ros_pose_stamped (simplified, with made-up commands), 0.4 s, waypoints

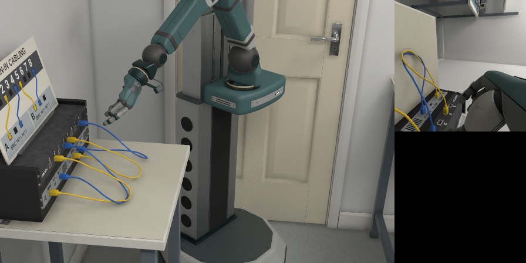R 62 -665 209, -50 -54 -68, 71 -70 3, 33, tips 15 14 124, 15 80 125, 6 44 74. Base. Camera 1304 -1699 949, -59 68 -44, 75 66 1
pose: {position: {x: 0.0623, y: -0.6647, z: 0.2086}, orientation: {x: 0.848, y: 0.348, z: -0.363, w: 0.168}}
gripper: {position: 0.0331}
thumb: {thumb_x: 0.0148, thumb_y: 0.0138, thumb_z: 0.1241}
index: {index_x: 0.0148, index_y: 0.0799, index_z: 0.1250}
middle: {middle_x: 0.0063, middle_y: 0.0437, middle_z: 0.0742}
base: {forward: 0.0000, left: 0.0000, turn_left: 0.000}

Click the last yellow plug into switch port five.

pose: {position: {x: 0.0936, y: -0.6500, z: 0.2236}, orientation: {x: 0.840, y: 0.366, z: -0.359, w: 0.176}}
gripper: {position: 0.0332}
thumb: {thumb_x: 0.0149, thumb_y: 0.0144, thumb_z: 0.1239}
index: {index_x: 0.0148, index_y: 0.0802, index_z: 0.1252}
middle: {middle_x: 0.0063, middle_y: 0.0440, middle_z: 0.0741}
base: {forward: -0.0001, left: 0.0000, turn_left: -0.001}
